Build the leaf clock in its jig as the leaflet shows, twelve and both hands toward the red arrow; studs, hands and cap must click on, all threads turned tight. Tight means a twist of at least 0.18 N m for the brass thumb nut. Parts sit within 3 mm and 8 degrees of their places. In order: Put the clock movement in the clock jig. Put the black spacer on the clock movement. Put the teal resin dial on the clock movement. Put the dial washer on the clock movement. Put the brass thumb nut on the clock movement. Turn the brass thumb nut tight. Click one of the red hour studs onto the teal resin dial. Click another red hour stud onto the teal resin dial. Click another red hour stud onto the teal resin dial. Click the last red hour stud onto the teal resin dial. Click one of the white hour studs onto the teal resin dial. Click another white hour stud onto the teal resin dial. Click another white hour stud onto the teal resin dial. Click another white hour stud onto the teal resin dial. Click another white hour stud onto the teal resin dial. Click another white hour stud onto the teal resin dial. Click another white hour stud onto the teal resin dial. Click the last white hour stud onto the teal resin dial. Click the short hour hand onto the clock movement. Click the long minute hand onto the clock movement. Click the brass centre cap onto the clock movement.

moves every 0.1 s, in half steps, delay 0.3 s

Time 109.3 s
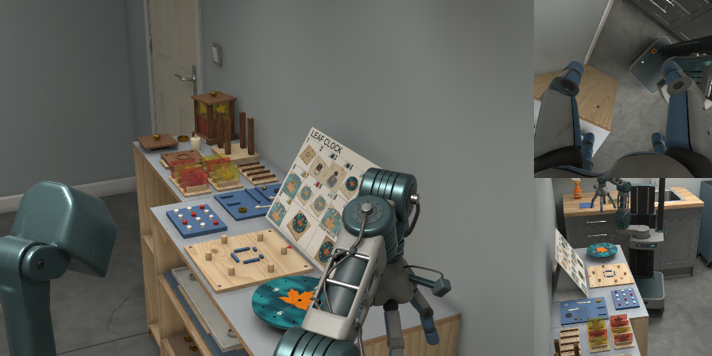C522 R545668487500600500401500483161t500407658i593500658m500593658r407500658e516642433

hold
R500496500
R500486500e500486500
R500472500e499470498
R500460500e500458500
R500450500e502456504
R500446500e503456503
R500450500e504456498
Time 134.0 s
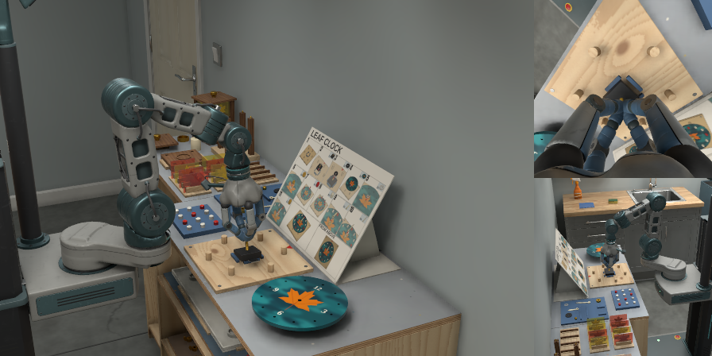C522 R486703651510599495590493542000t500493655i508500656m500508656r493500655e422607623

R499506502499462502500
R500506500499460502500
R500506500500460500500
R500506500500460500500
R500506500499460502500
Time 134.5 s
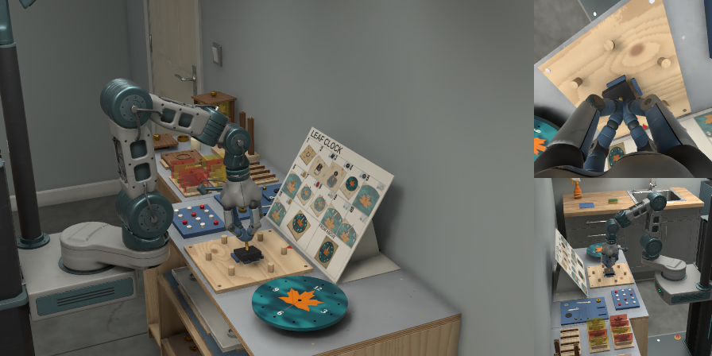C522 R486703651510599498573493568000t500492655i508500656m500508656r493500655e422607622

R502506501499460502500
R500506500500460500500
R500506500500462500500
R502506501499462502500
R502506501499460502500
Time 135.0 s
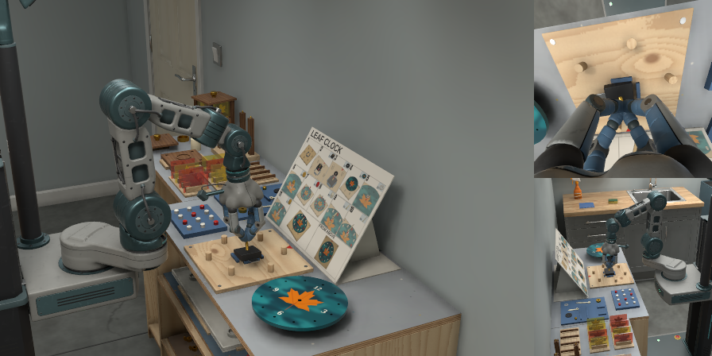C522 R486703651510599502547494588000t500492655i508500656m500508656r493500655e421607620

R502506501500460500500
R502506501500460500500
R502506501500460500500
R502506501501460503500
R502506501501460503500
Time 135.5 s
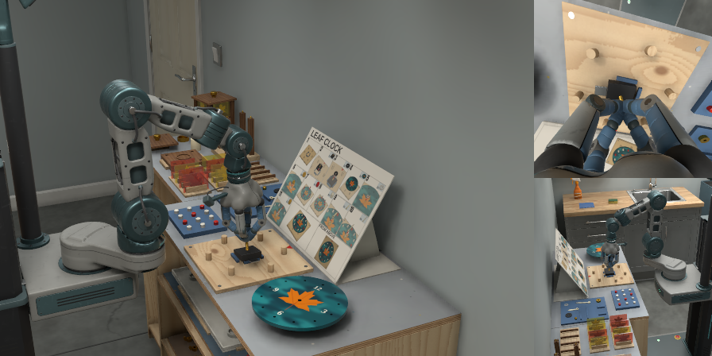C522 R486703651509599505510494599000t500492655i508500656m500508656r493500655e422607619

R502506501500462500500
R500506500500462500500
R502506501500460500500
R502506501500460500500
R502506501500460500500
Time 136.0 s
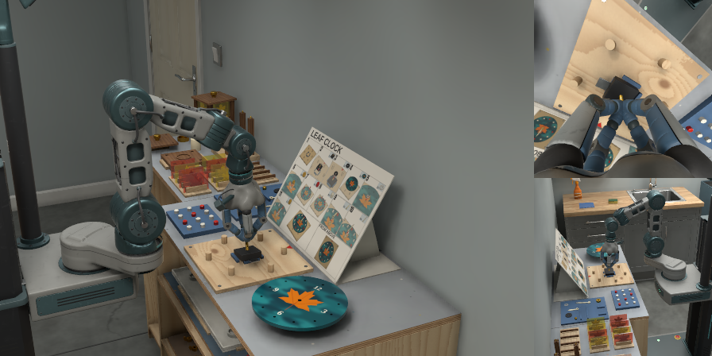C522 R486703651506599508478494597000t500492655i508500655m500508656r493500655e423607618

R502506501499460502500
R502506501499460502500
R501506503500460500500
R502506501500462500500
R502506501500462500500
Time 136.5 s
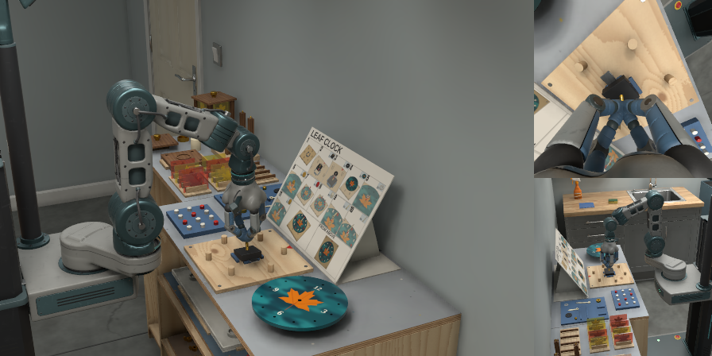C522 R486703651503600509442494582000t500492655i508500655m500508656r492500655e425607618

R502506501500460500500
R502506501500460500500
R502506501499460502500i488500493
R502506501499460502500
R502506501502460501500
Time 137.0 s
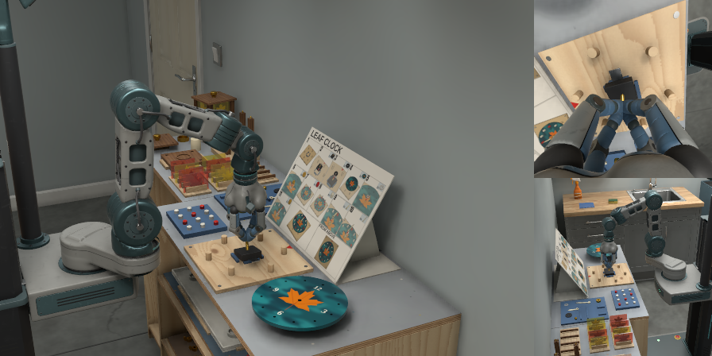C522 R486703651500600510420494559000t500492655i507500655m500508656r492500656e427607618

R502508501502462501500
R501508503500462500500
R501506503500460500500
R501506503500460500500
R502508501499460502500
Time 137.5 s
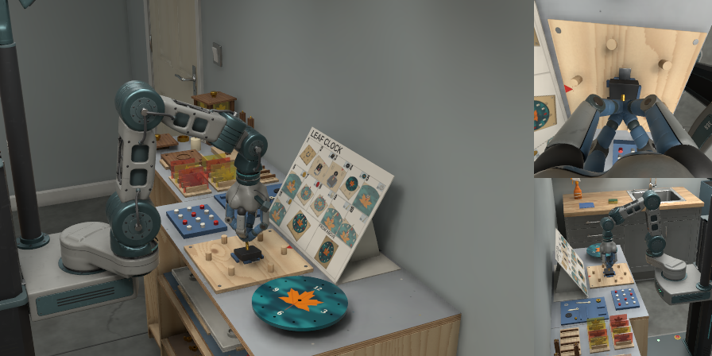C522 R486703651496600509403494524000t500492655i507500655m500508656r491500656e430607618

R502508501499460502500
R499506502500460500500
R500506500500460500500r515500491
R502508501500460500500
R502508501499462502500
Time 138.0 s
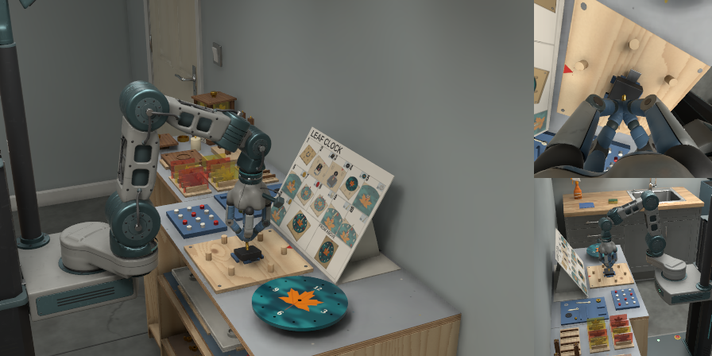C522 R486703651493600507401494489000t500492655i507500655m500508656r491500656e432608619

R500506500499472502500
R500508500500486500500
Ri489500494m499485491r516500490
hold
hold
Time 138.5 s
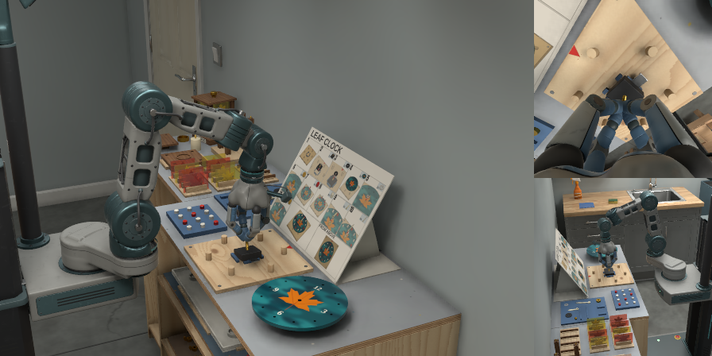C522 R486703651491600504409494460000t500492655i507500655m500508655r491500656e433608620

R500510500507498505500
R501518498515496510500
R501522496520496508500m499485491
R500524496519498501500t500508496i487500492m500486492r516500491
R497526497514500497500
